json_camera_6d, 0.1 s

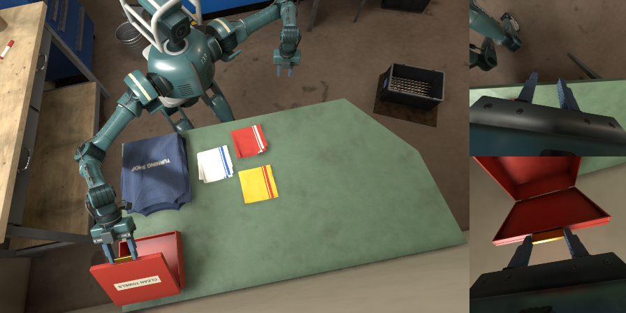R -347 313 749, 19 95 25, 98 -19 0, 60. L 228 -384 1107, 9 38 92, 99 7 -12, 38. Base. Camera 1843, -8 -38 -92
{"right": {"position": [-0.347, 0.313, 0.749], "rotation": [-0.047, -0.243, 0.969, 0.981, -0.193, -0.001], "gripper": 0.060}, "left": {"position": [0.228, -0.384, 1.107], "rotation": [0.110, -0.922, 0.371, 0.990, 0.069, -0.122], "gripper": 0.038}, "base": [0.000, 0.000, 0.000]}

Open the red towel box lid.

{"right": {"position": [-0.346, 0.322, 0.740], "rotation": [-0.034, -0.221, 0.975, 0.982, -0.187, -0.009], "gripper": 0.057}, "left": {"position": [0.228, -0.383, 1.106], "rotation": [0.110, -0.922, 0.371, 0.990, 0.069, -0.122], "gripper": 0.038}, "base": [0.000, 0.000, 0.000]}
